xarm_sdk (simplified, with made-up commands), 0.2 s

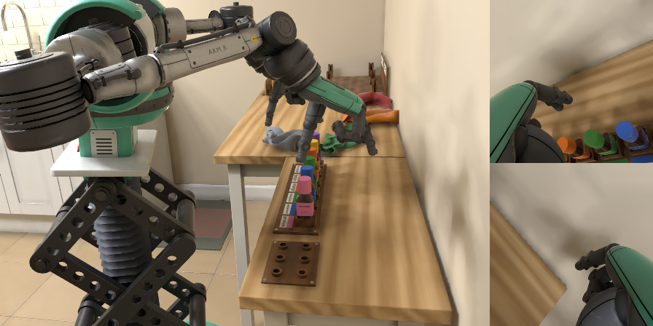R 404 -330 253, 0 1 -100, 100 0 0, 72, tips 15 -13 123, 15 106 123, 6 44 74, -10 40 66, -21 39 60. L 395 -1 221, -1 0 -100, -100 0 1, 96, tips 16 12 123, 24 -106 124, 6 -106 126, -10 -40 66, -22 -39 59. Camera 199 -1050 524, 7 93 -35, 99 -10 -7
right.set_servo_cartesian([403.8, -329.6, 253.1, 180.0, -0.3, 89.8])
right.set_gripper_position(641)
right.move_thumb(14.9, -12.5, 122.8)
right.move_index(15.2, 106.0, 123.4)
right.move_middle(6.2, 43.7, 74.1)
right.move_ring(-10.1, 40.2, 65.9)
right.move_little(-21.2, 38.8, 59.6)
left.set_servo_cartesian([395.5, -1.1, 221.3, 179.6, 0.1, -89.8])
left.set_gripper_position(850)
left.move_thumb(15.7, 11.7, 122.8)
left.move_index(23.9, -105.7, 124.3)
left.move_middle(6.1, -106.4, 125.5)
left.move_ring(-10.0, -40.1, 66.2)
left.move_little(-21.8, -39.3, 59.3)

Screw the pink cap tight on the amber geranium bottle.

finish()
